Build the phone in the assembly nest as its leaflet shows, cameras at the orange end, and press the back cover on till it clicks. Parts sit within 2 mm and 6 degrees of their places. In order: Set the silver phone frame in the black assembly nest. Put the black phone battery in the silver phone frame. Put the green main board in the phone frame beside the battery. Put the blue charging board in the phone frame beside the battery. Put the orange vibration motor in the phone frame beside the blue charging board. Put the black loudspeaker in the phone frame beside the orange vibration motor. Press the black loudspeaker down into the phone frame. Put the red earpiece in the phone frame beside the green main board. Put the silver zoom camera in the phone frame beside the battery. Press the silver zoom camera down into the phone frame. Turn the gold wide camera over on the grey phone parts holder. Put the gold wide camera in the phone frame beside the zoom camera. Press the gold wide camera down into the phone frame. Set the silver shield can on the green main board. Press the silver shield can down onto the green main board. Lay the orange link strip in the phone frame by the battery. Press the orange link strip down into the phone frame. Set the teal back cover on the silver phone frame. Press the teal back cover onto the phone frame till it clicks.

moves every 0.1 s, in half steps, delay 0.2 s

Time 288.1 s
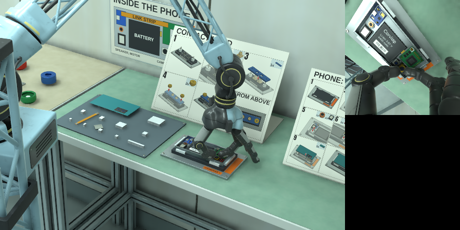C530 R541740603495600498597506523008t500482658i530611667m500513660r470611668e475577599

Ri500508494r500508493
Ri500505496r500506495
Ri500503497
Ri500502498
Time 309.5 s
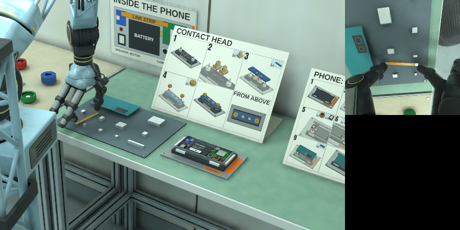C530 R436739665500600499435500424078t500448676i530625657m500549678r470625657e448568611

R499506502
hold
hold
Rt500504500m500496499
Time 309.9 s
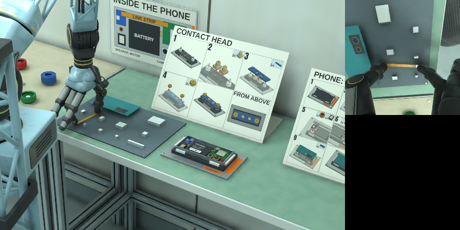C530 R435741665500600499435500424078t500448676i530625657m500549678r470625657e448569613

Rt500505497m500495496
Rm500493494
Rt500505494m500499500
Rt500504501i500499501m500494501r500498501
Rt500505502i500496503m500493502r500494505
Rt500504501i500495505m500490498r500493506
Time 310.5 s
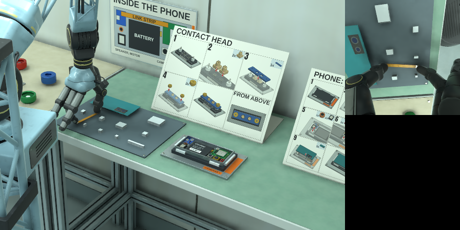C530 R435741665500600500435500424074t500450673i530625657m500547674r470625657e447569613

Rt500505499i500495504r500494505
Ri500493505r500493505
Ri500494505r500494505
Rt500506499i500494505r500495504
